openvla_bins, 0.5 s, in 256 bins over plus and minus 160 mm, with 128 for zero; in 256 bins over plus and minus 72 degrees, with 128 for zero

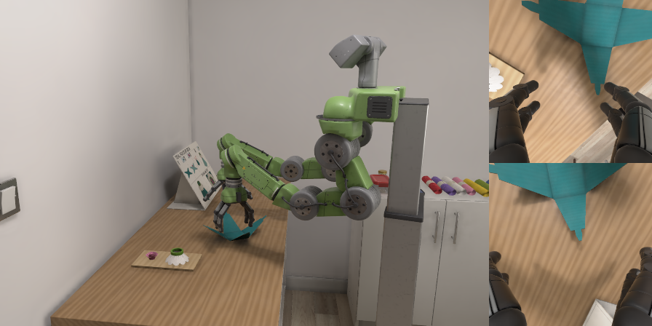R -75 168 1773, 0 100 6, -97 1 -24, 126, tips 18 -101 127, 18 102 129, -18 98 133, -18 -102 129. L -39 226 1478, 0 97 24, 90 -10 42, 100, tips 18 59 147, 18 -57 147, -18 -59 147, -18 58 147. Base. Camera 657, 0 -97 -22

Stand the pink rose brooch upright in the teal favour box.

181 120 133 91 163 137 255 128 128 128 128 128 128 128 128 128 128 128 128 34 128 100 128 115 124 135 128 119 128 128 142 128 128 143 128 128 113 128 128 128 128
